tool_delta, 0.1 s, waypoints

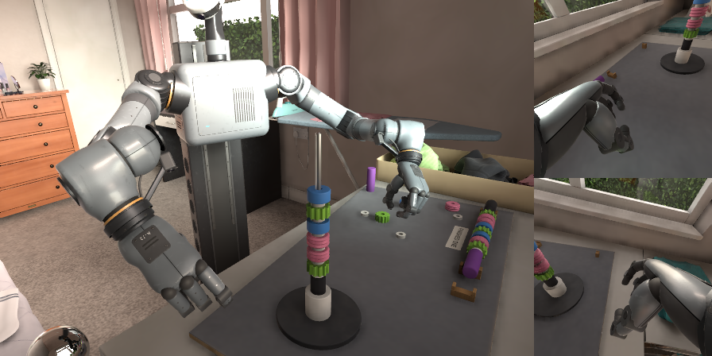R -101 317 405, 28 91 32, 60 9 -80, 30, tips 17 14 108, 27 78 109, 6 44 74, -13 40 67. L 308 402 796, -42 91 -6, -32 -8 94, 16, tips 17 -24 107, 26 -69 109, 6 -44 75, -13 -40 67. Base. Camera 489, -2 34 94, 100 5 0

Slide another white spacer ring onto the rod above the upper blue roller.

R500500499500500500501t500499500i499500499m500501500r500500500 L462521509499499501501t500500500i500500500m500500500r500500500 B500500500
